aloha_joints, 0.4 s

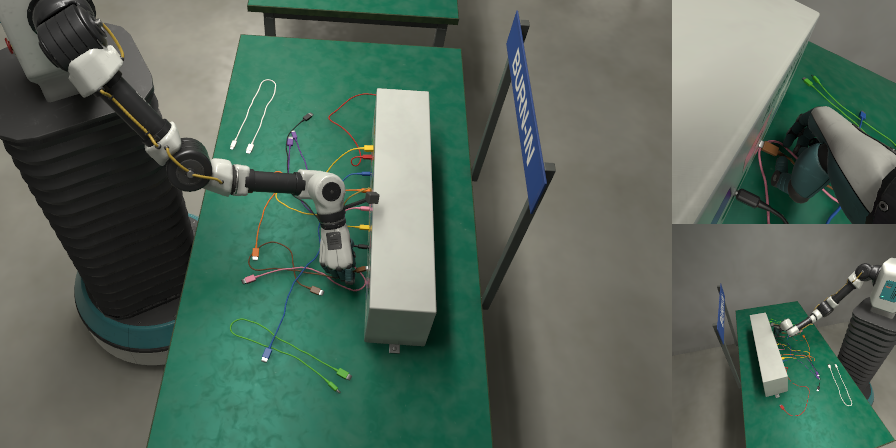R joints 20 28 50 -15 -73 122, 409 -614 34, 26 -16 -95, -52 -85 0, 6, tips 17 32 106, 18 62 108, 6 43 74, -10 40 66, -21 39 59. Torso joints 439. Base. Camera -27 -1264 1344, 29 50 -82, 88 -47 3
[0.344, 0.485, 0.881, -0.266, -1.266, 2.128, 0.06, 0.017, 0.032, 0.106, 0.018, 0.062, 0.108, 0.006, 0.043, 0.074, -0.010, 0.040, 0.066, -0.021, 0.039, 0.059, 0.439, 0.000, 0.000, 0.000]

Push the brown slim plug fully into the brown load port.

[0.348, 0.483, 0.869, -0.269, -1.258, 2.130, 0.00, 0.017, 0.037, 0.106, 0.018, 0.057, 0.108, 0.006, 0.043, 0.074, -0.010, 0.040, 0.066, -0.021, 0.039, 0.059, 0.439, 0.000, 0.000, 0.000]
